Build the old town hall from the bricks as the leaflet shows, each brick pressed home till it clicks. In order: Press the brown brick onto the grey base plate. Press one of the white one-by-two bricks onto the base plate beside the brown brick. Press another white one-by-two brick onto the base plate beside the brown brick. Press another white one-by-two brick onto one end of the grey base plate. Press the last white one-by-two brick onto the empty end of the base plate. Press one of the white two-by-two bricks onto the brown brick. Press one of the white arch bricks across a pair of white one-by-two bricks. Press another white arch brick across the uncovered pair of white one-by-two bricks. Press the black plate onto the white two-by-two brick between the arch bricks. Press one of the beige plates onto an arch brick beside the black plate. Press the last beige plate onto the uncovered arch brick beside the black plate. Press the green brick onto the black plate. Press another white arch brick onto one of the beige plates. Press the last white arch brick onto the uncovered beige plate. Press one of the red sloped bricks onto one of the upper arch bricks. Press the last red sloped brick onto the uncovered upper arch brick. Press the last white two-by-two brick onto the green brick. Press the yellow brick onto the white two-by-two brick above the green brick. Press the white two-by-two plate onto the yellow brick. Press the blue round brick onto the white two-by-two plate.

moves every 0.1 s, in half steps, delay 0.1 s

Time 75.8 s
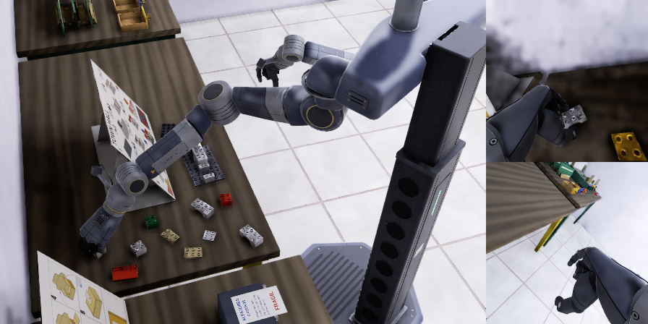C544 R528792653500600500449500586045t512506622i515588623m506544574r490540566l478539559e617766635 L406807491482598511562503578022t515479624i515429625m507457574r490459566l478461560e492729546

Lt500496500i500505500
Li500505500
Lt500496500i500505500
Li500504499
Lt501490498i502510497m500500498r500500498l501500498
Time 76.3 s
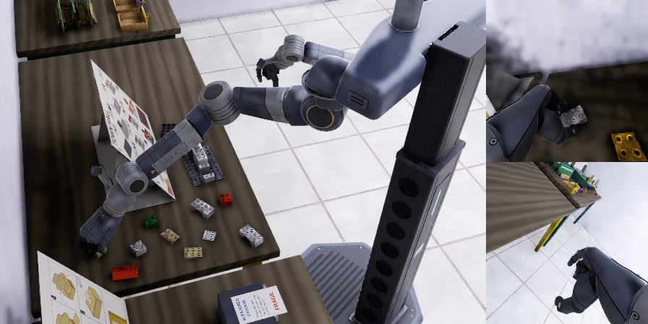C544 R528792653500600500449500586045t512506622i515588623m506544574r490540566l478539559e617766635 L406807491482598511562503578017t515477624i515434626m507457574r490459566l478461560e492729546

Lt501484496i502516495m500500497r500500497
Lt501483496m500500497l501499497
L502488499t501482496i502517495m500500497r500500497
L502474499m500500497r500500497l501500498
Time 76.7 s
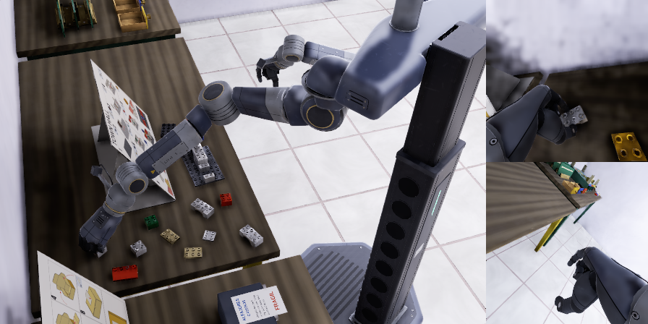C544 R528792653500600500449500586045t512506622i515588623m506544574r490540566l478539559e617766635 L406807491482598511562503578015t515476624i515435625m507456571r490459563l479460557e492729546

L504450501m500500497l500500498
L507428502m500500497r500500497l500500498e497456522
L510406505e497440527
L518390508500502500500m500500497r500499497l500499498e507434536
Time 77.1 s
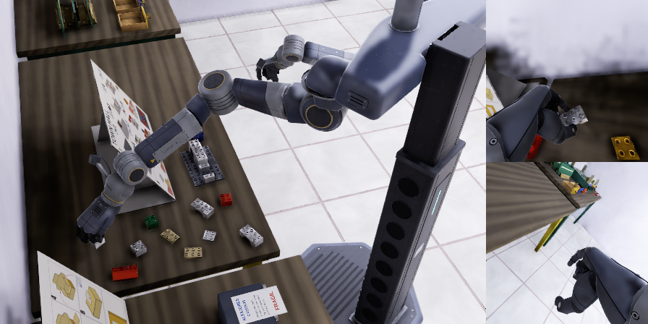C544 R528792653500600500449500586045t512506622i515588623m506544574r490540566l478539559e617766635 L406792491482598511562503578015t515476624i515435625m507456567r490460559l479460554e491720551

L531382516500504500500e516428543
L545388524499506498500m500500497r500499498l500499498e526424550
L567410538499510498500
L588436549500512500500
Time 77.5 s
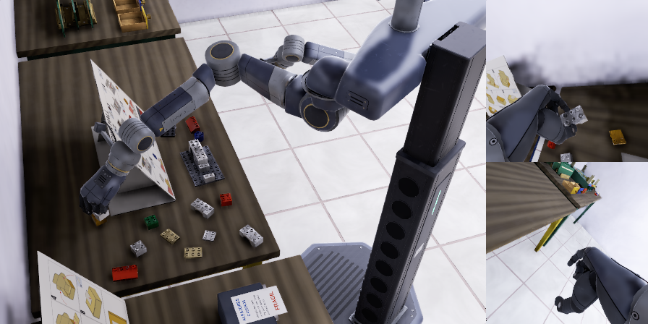C544 R528793653500600500449500586045t512506622i515588623m506544574r490540566l478539559e616767635 L416769497483598512566503575015t515476624i515435625m507456564r490459557l478459552e497704562

L599470558500514500500m500499499r499499499l500499499e569458567
L607504561501514497500e574476563
L607526561501514497500e579498561
L601536563500516500500e584514555
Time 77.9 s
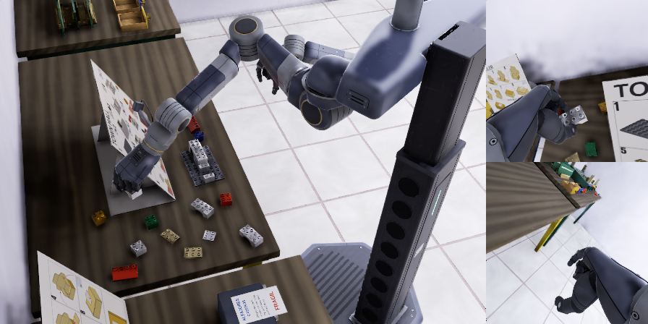C544 R528792653500600500449500586045t512506622i515588623m506544574r490540566l478539559e617766635 L438768510484598514573502568016t515476624i515435625m507455563r490458556l478458551e514698577

L598538567500516500500
L595540570499516498500
L589540576501518497500e605530537
L582544581502518499500e610524528
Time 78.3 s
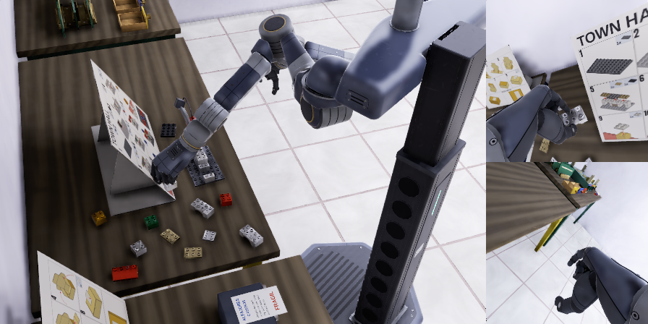C544 R528792653500600500449500586045t512506622i515588623m506544574r490540566l478539559e617766635 L459777526486598515581503558016t515476624i515435625m507455563r490458556l478458551e536704587

Re497502503 L574546586502518499500e612520517
L565548591500520500500e611516507
L557548594500520500500
L551550590501520497500
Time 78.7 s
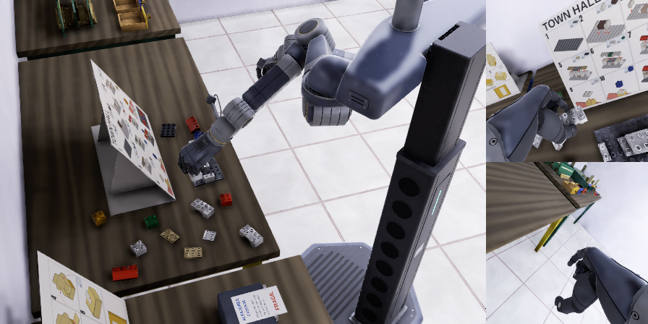C544 R528792653500600500449500586045t512506622i515588623m506544574r490540566l478539559e617766635 L473787546488598517589503546016t515476624i515435625m507455563r490458556l478458551e561708589

L538548576501516497500
L525544557500510500500
L510534535500506500500
L502524516
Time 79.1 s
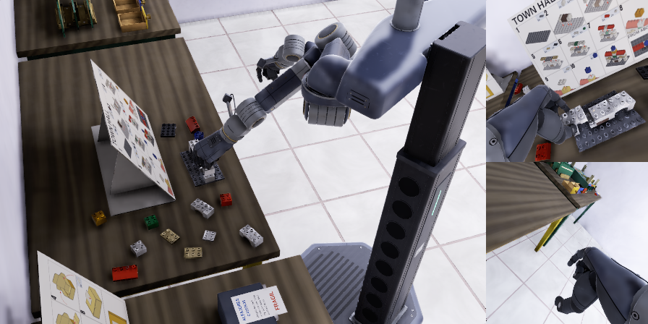C544 R528793653500600500449500586045t512506622i515588623m506544574r490540566l478539559e617766635 L479797560490598518593502537016t515476624i515435625m507455563r490458556l478458551e570711588

L498512505502500499500
hold
hold
hold
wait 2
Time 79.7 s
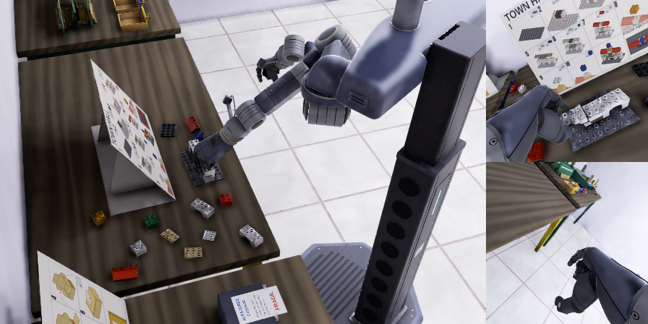C544 R528793653500600500449500586045t512506622i515588623m506544574r490540566l478539559e617766635 L479798561490598519593502537016t515476624i515435625m507455563r490458556l478458551e570712588

L499500496
hold
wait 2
L500502500
L501504502501500497500
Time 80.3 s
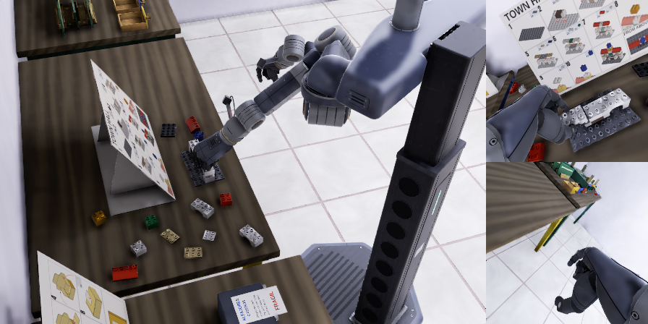C544 R528793653500600500449500586045t512506622i515588623m506544574r490540566l478539559e617766635 L478798561490598519593502537016t515476624i515435625m507455563r490458556l478458551e570712588

L501506502
L500506500
L501506497
L501508497
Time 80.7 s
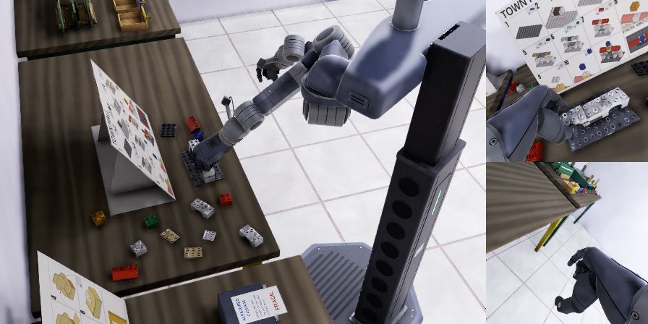C544 R528793653500600500449500586045t512506622i515588623m506544574r490540566l478539559e617766635 L478800561492598519593501538016t515476624i515435625m507455563r490458556l478458551e569713588

hold
hold
L501504497t501487497i502513497
L501506497t500496499i501504499
L501502497t500501500i500499500
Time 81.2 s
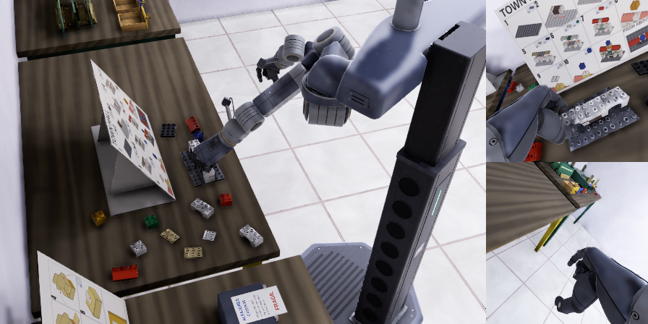C544 R528792653500600500449500586045t512506622i515588623m506544574r490540566l478539559e617766635 L478800561491598519593501538016t515476624i515435625m507455563r490458556l478458551e569713588

L501494497t500502500i500498500
L499482498t500503500i500497500
L497472499497500499500t500504500i500496500
L487478494490500495500t500511500i500487500m500501505r500500502l501502503
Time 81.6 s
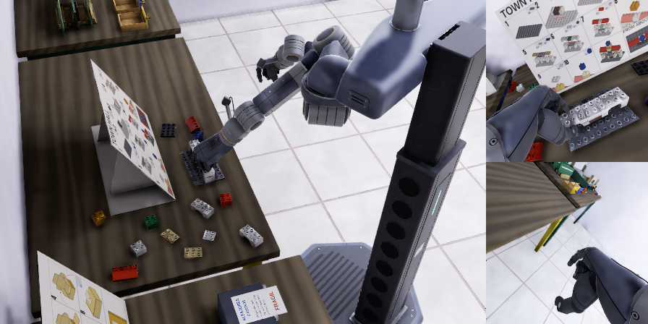C544 R528793653500600500449500586045t512506622i515588623m506544574r490540566l478539559e617766635 L478798561492598519593500537020t515479624i515432625m507455563r490458556l478458551e568709588

L474492488480500490500t500508500m500502507r500502506l500501503
L468500488477500489500m500502508r500500505l500501504
L467500491478500491500m499500506r500501503
L475498496485500495500m499499504r500500502l501502504e365392455
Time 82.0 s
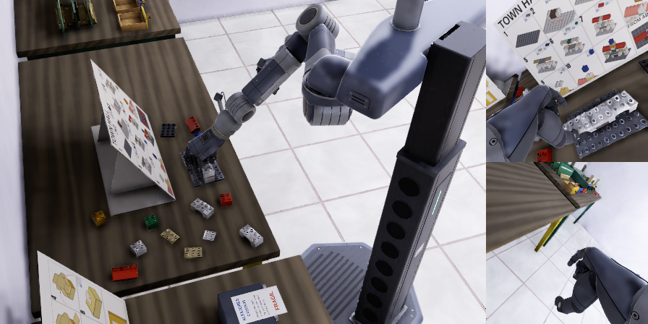C544 R528793653500600500449500586045t512506622i515588623m506544574r490540566l478539559e617766635 L473797559499600505593500538034t515487624i515419626m507458570r490459561l478459555e544687587

L487498500496502499500r500500502e435456472
L501514496m500500502r500500502l501501503e487512500
L506526498498500501500r500500502e507538512
L503528497r500500502
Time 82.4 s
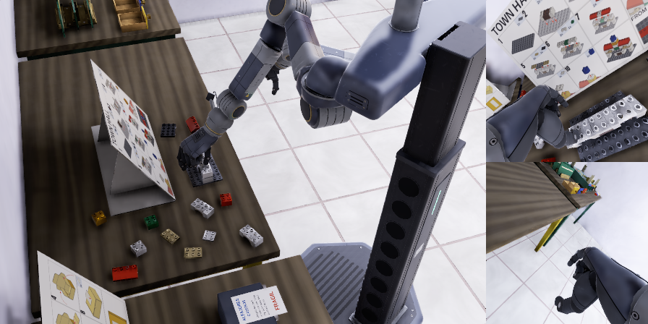C544 R528792653500600500449500586045t512506622i515588623m506544574r490540566l478539559e617766635 L470797559500600500593500537037t515489624i515419626m506457574r490459564l478461559e536684584

L506532498
L504534499t500498501r500501501
L504534499t500497501r500501501
L506514500
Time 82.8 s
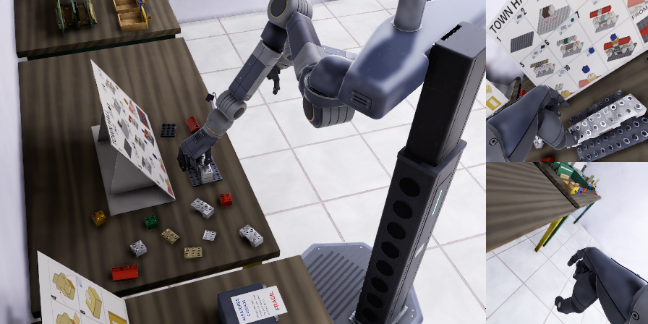C544 R528792653500600500449500586045t512506622i515588623m506544574r490540566l478539559e617766635 L470798558501600502593499538035t515488624i515419626m506457574r490460565l479461559e534684583

L508486499
L504476499t499500501
Lt500501500
hold
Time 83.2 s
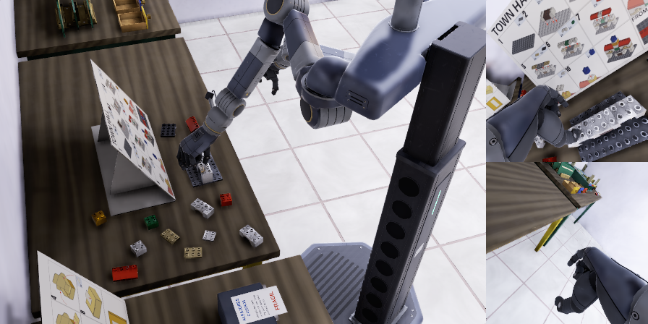C544 R527793653500600500449500586045t512506622i515588623m506544574r490540566l478539559e617766635 L471795559501600500593499537033t515486625i515419626m506457574r490460566l479461559e535679582

hold
L501498497
Lt500502500i500498500
Lt500508501i500491501
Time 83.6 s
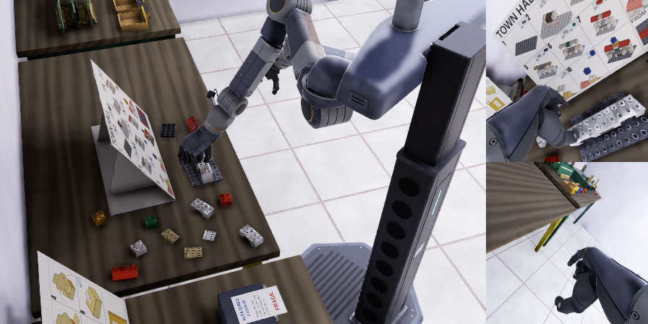C544 R528792653500600500449500586045t512506622i515588623m506544574r490540566l478539559e617766635 L471795559500600500593500537034t515487624i515419626m506457574r490460566l479461559e536679582

Lt500517501i500482500
L501500497t500521499i500479498
Lt500517497i500485497
hold
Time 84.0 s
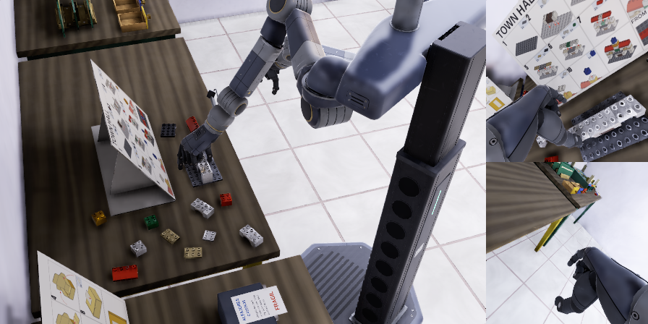C544 R528792653500600500449500586045t512506622i515588623m506544574r490540566l478539559e617766635 L471795559500600500593500537062t515505625i515399625m506457574r490460566l479461559e536679582

hold
hold
Lt500501500
hold
Le503506503
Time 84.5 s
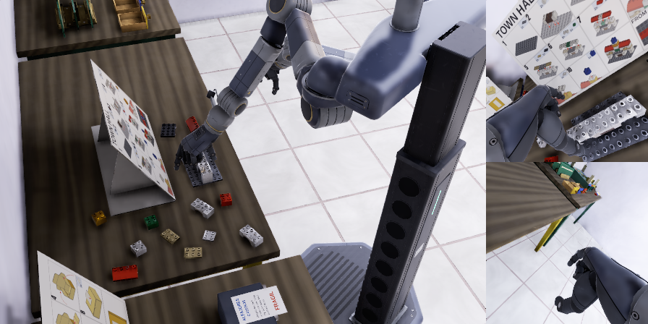C544 R528792653500600500449500586045t512506622i515588623m506544574r490540566l478539559e617766635 L471795559500600500593500537071t515512623i515395624m506457574r490460566l479461559e536679582

Le509512507
hold
L502500499e506506504
Le505506502
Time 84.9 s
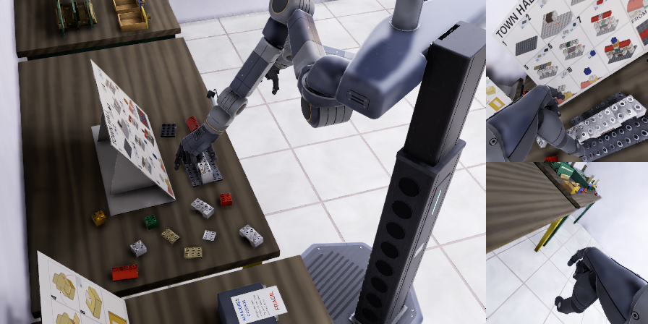C544 R528792653500600500449500586045t512506622i515588623m506544574r490540566l478539559e617766635 L471795559500600500593500537072t515512623i515395624m506457574r490460566l479461559e538681584

hold
Le503504501
hold
Le503504503
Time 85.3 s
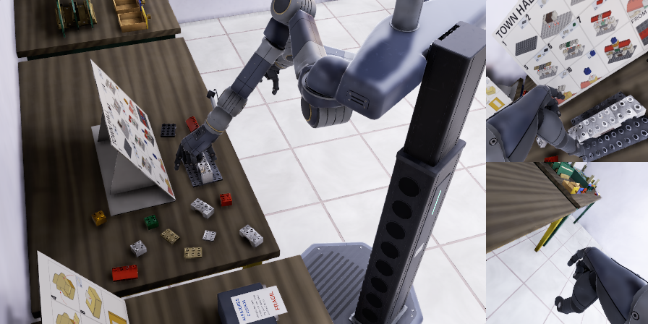C544 R528793653500600500449500586045t512506622i515588623m506544574r490540566l478539559e617766635 L471795559500600500593500537072t515512623i515395624m506457574r490460566l479461559e539682584

hold
R501500497
Le503504501
hold
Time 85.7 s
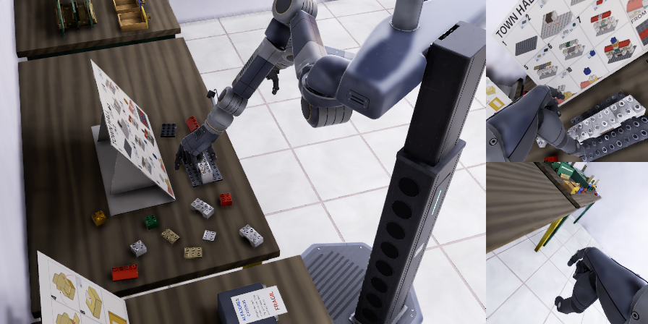C544 R528793653500600500449500586045t512506622i515588623m506544574r490540566l478539559e617766635 L471795559500600500593500537072t515512623i515395624m506457574r490460566l479461559e540683584

Le501504502
hold
Le503506503
hold
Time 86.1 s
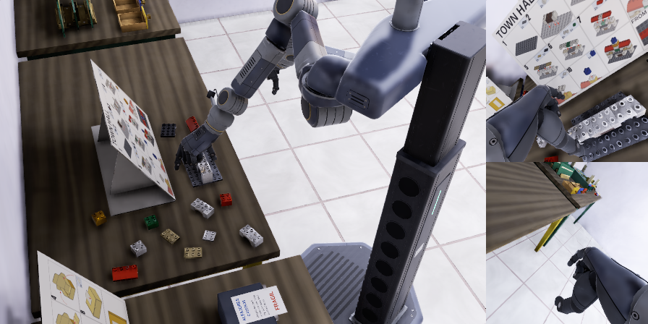C544 R528792653500600500449500586045t512506622i515588623m506544574r490540566l478539559e617766635 L471795559500600500593500537072t515512623i515395624m506457574r490460566l479461559e541683585

Le505506502
hold
Le505506502
Lt500490502i500511502
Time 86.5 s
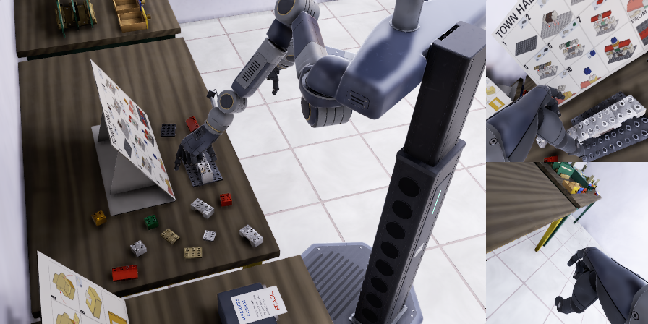C544 R528793653500600500449500586045t512506622i515588623m506544574r490540566l478539559e617766635 L471795559500600500593500537072t515512623i515395624m506457574r490460566l479461559e542684585

L499496498t500484501i500518497e505506502
L496492501t500484498i500517496e505504502
L493486505t500488494i500513487e507502502
L491482505500498500500t500491489i500505493
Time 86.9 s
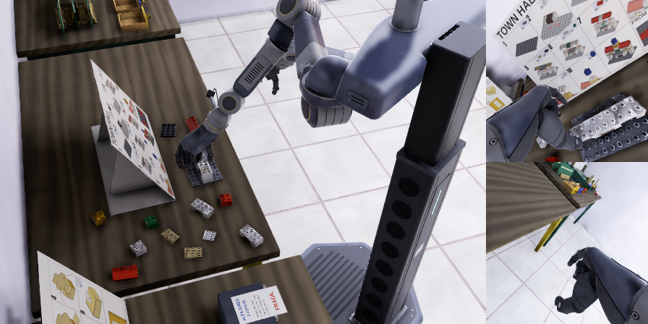C544 R528792653500600500449500586045t512506622i515588623m506544574r490540566l478539559e617766635 L470794559500600500593500537046t515496623i515414621m506457574r490460566l479461559e543684586

L488476507500496500500t500497494i500504492
L484470510t500496493
L479462512500496500500t500498499i501502499
L475456513t500493498i501505499m500500498r500499498l500500499e518502502
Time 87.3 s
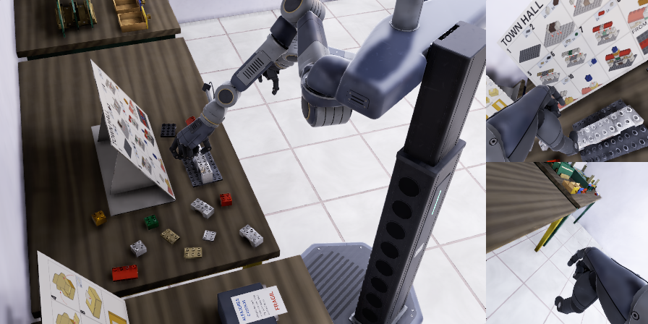C544 R528793653500600500449500586045t512506622i515588623m506544574r490540566l478539559e617766635 L467788561500600500592500539036t515489614i515419612m506457574r490460566l479461559e546683586

L474452516500496500500t500498500i500502500m500499500r500499500l500500501e525510506
L473450518500494500500t500496499i500504498m500500498r500500499l500500499e524520508
L474454516500494500500t500494499i500505498m500500497r500500497l501500497e515514505
L476458515500496500500t500502497i500497500m500500501r500500501l501500500e505506502
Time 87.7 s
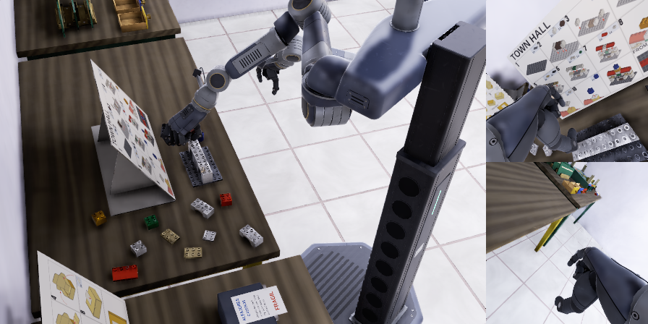C544 R528792653500600500449500586045t512506622i515588623m506544574r490540566l478539559e617766635 L461777565500600500590500543030t515485613i516423611m506456573r490460565l478461559e551685587

L479462512500496500500e501508502
L482468509t500505498r500500502l500500502e501508502
L488474507500498500500r500500501l500500501
L489480506
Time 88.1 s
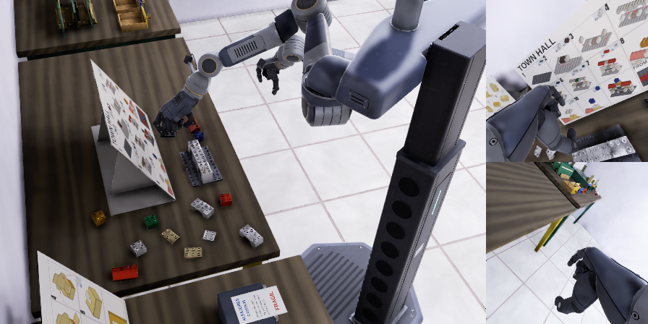C544 R528793653500600500449500586045t512506622i515588623m506544574r490540566l478539559e617766635 L456770568500600499589500545034t515487610i515420611m506456574r490460566l479461559e551686587

L492486503503498501500
L496492499
hold
L502498499500500500500
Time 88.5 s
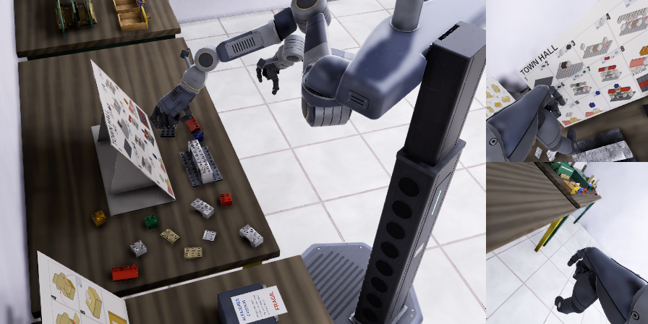C544 R528793653500600500449500586045t512506622i515588623m506544574r490540566l478539559e617766635 L455767569500600500589500546034t515487610i515420611m506456574r490460566l479461559e551685587

hold
hold
hold
Le505524507
Le512540510
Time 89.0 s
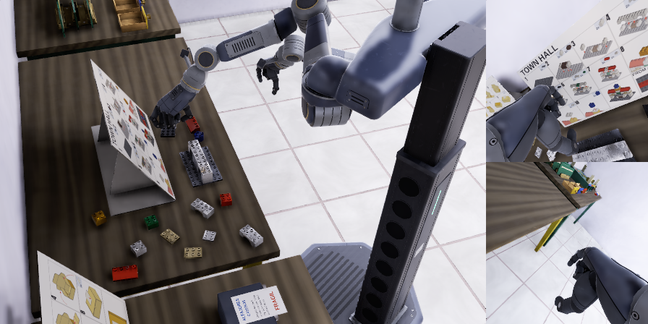C544 R528792653500600500449500586045t512506622i515588623m506544574r490540566l478539559e617766635 L455767569500600500589500546034t515487610i515420611m506456574r490460566l479461559e551687587

L501500497e510544509
Le506534506
hold
hold
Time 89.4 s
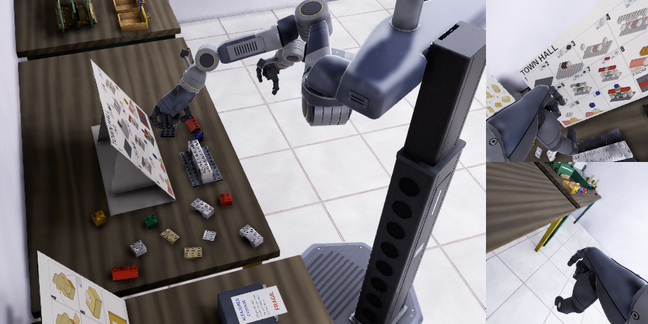C544 R528793653500600500449500586045t512506622i515588623m506544574r490540566l478539559e617766635 L455767569500600500589500546034t515487610i515420611m506456574r490460566l479461559e554693589

hold
B501499502
B503495509
B505490518
B509485527
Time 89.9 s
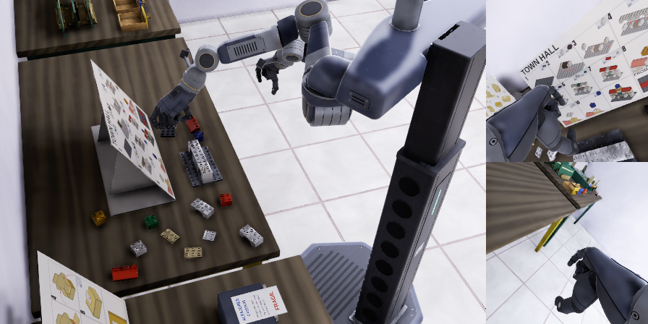C544 R526792653500600500447500585045t512506622i515588623m506544574r490540566l478539559e615766637 L455767567500600500588500548034t515487610i515420611m506456574r490460566l479461559e553693589

B512480536
B515475545
B517471552
B520468559
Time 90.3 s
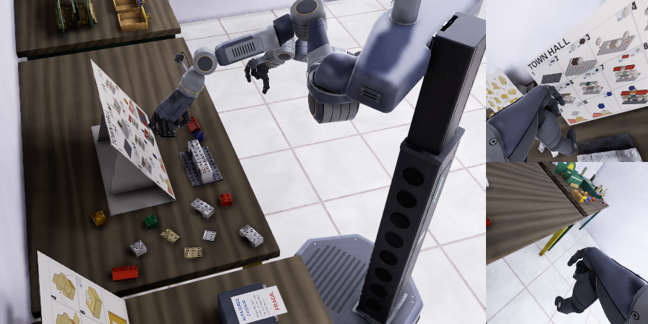C544 R515793654500600500437500578045t512506622i515588623m506544574r490540566l478539559e604766650 L454767560500600500581500558034t515487610i515420611m506456574r490460566l479461559e549693594

B522465565
B524462570
L500500500 B525460574
B526459577
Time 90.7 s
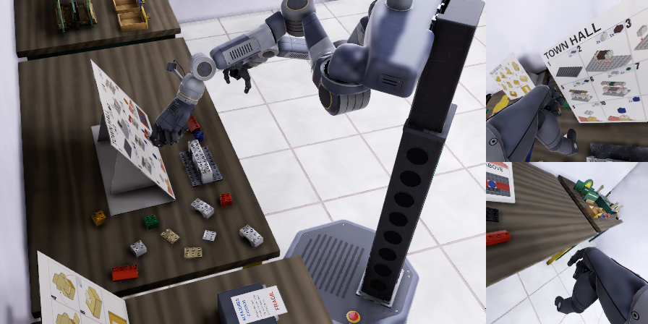C544 R497792651500600500423500564045t512506622i515588623m506544574r490540566l478539559e583766666 L456767548500600500568500573034t515487610i515420611m506456574r490460566l479461559e541693600

B527458579
B528457580
B528457580
B527458578
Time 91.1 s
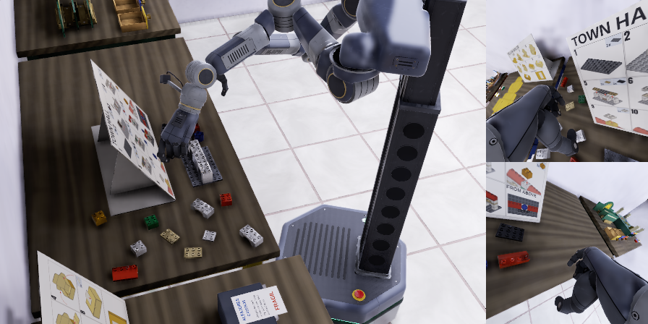C544 R475793644500600500410500543045t512506622i515588623m506544574r490540566l478539559e556766679 L461767534500600500548500588034t515487610i515420611m506456574r490460566l479461559e531693605

B526460575
B525462572
B523464567
B520467562
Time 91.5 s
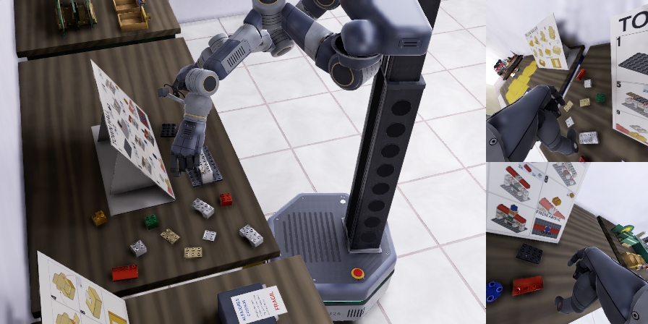C544 R458793633500600500402500522045t512506622i515588623m506544574r490540566l478539559e529766685 L469767522500600500527500596034t515487610i515420611m506456574r490460566l479461559e521693607

B518471555
B516474547
B513478539
B509483531
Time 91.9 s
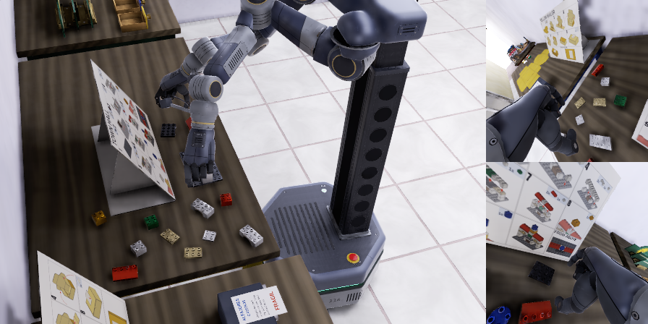C544 R447793622500600500400500506045t512506622i515588623m506544574r490540566l478539559e510766685 L476767515500600500511500599034t515487610i515420611m506456574r490460566l479461559e514693607

B506489522
B504494512
hold
hold
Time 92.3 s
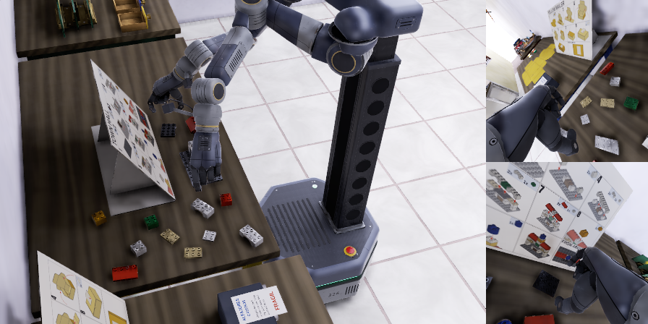C544 R444793618500600500400500500045t512506622i515588623m506544574r490540566l478539559e505766685 L479767512500600500506500600034t515487610i515420611m506456574r490460566l479461559e512693607

hold
hold
hold
R502508499
